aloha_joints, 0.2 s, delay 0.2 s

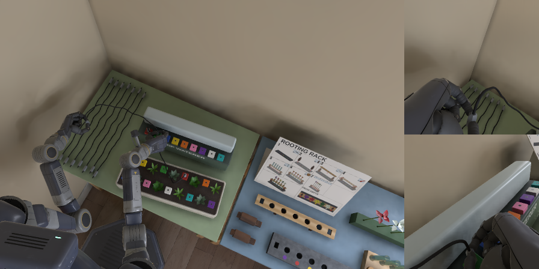R joints -44 32 14 68 -52 -60 116, 633 24 144, 64 37 -67, 51 -86 0, 2, tips 18 33 107, 19 56 109, 6 45 63, -10 43 56, -22 42 51. L joints -42 20 75 119 14 -72 30, 515 285 241, 61 -51 -61, -64 -77 0, 3, tips 18 -34 107, 19 -57 109, 7 -45 62, -10 -43 56, -22 -42 51. Torso joints 626. Base. Camera 200 -272 1477, 36 7 -93, 40 -91 8
[-0.736, 0.341, 1.309, 2.075, 0.247, -1.260, 0.517, 0.03, 0.018, -0.034, 0.107, 0.019, -0.057, 0.109, 0.007, -0.045, 0.062, -0.010, -0.043, 0.056, -0.022, -0.042, 0.051, -0.767, 0.560, 0.247, 1.194, -0.906, -1.051, 2.022, 0.02, 0.018, 0.033, 0.107, 0.019, 0.056, 0.109, 0.006, 0.045, 0.063, -0.010, 0.043, 0.056, -0.022, 0.042, 0.051, 0.626, 0.000, 0.000, 0.000]

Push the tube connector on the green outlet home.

[-0.734, 0.344, 1.307, 2.072, 0.245, -1.260, 0.516, 0.00, 0.019, -0.051, 0.097, 0.023, -0.038, 0.095, 0.007, -0.045, 0.063, -0.010, -0.042, 0.056, -0.021, -0.042, 0.051, -0.763, 0.539, 0.239, 1.189, -0.922, -1.014, 2.047, 0.00, 0.021, 0.056, 0.092, 0.024, 0.034, 0.093, 0.006, 0.045, 0.063, -0.010, 0.043, 0.056, -0.022, 0.042, 0.051, 0.626, 0.000, 0.000, 0.000]
